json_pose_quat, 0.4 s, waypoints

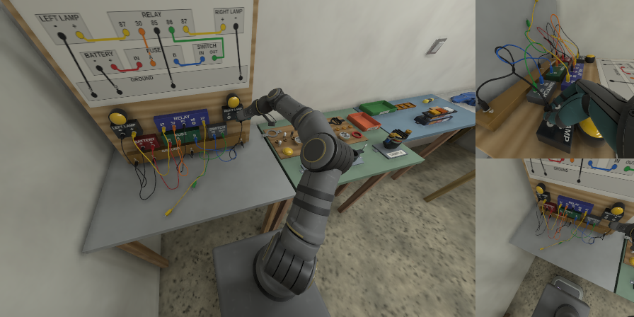R 638 -41 221, 67 0 -74, 0 100 0, 2, tips 14 28 104, 13 48 105, 5 37 54. Base. Head -15 48. Camera 16 138 669, 65 -17 -74, -26 -97 0
{"arm": {"position": [0.638, -0.041, 0.221], "rotation": [0.359, -0.001, 0.933, 0.001], "gripper": 0.002, "thumb": [0.014, 0.028, 0.104], "index": [0.013, 0.048, 0.105], "middle": [0.005, 0.037, 0.054]}, "base": [0.000, 0.000, 0.000], "head": [-0.260, 0.839]}

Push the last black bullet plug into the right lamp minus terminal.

{"arm": {"position": [0.640, -0.041, 0.221], "rotation": [0.359, -0.005, 0.933, 0.003], "gripper": 0.000, "thumb": [0.014, 0.032, 0.103], "index": [0.014, 0.043, 0.104], "middle": [0.005, 0.037, 0.055]}, "head": [-0.259, 0.839]}
